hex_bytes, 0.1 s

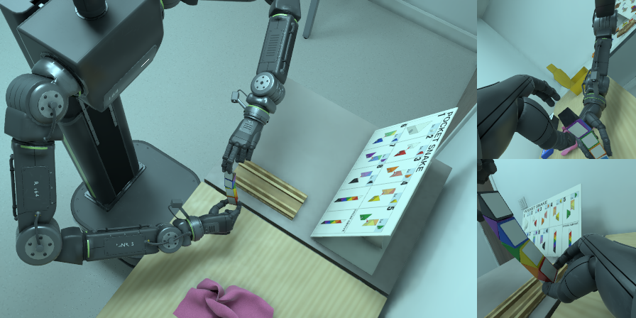R 50 1199 500, 46 42 79, 89 -28 -37, 10, tips 13 23 104, 13 53 105, 5 38 53, -9 36 47, -18 35 43. L 44 1071 553, -17 83 -54, 41 56 72, 52, tips 12 -9 105, 20 -75 105, 5 -73 106, -8 -33 55, -18 -33 50. Base. Camera 1292, 5 88 47, 100 -5 0

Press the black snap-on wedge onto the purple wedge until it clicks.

800800800800800800FFF8008008008008008008008008008008008008008008008077F183880080080073F800800800800800800800800800800800800800800800800800800
